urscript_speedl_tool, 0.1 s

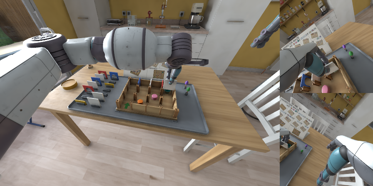R 449 109 345, 0 100 0, 21 0 98, 119, tips 21 -14 152, 30 130 154, 6 130 155. L 182 329 475, 2 100 7, -19 7 -98, 0, tips 21 -47 153, 30 -66 155, 6 -67 155. Base. Head 12 42. Camera 477, 0 67 74, 100 0 0

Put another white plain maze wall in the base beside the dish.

speedl(in_tool([0.000, 0.000, 0.000, 0.00, 0.00, 0.00]), a=5) # right
rq_move(0) # right
set_thumb([0.000, 0.000, 0.000]) # right
set_index([0.000, 0.000, 0.000]) # right
set_middle([0.000, 0.000, 0.000]) # right
speedl(in_tool([0.002, 0.003, 0.006, 0.00, 0.00, 0.00]), a=5) # left
rq_move(255) # left
set_thumb([0.000, 0.000, 0.000]) # left
set_index([0.000, 0.000, 0.000]) # left
set_middle([0.000, 0.000, 0.000]) # left
set_base([0.000, 0.000, 0.00])
set_head([0.00, 0.00])
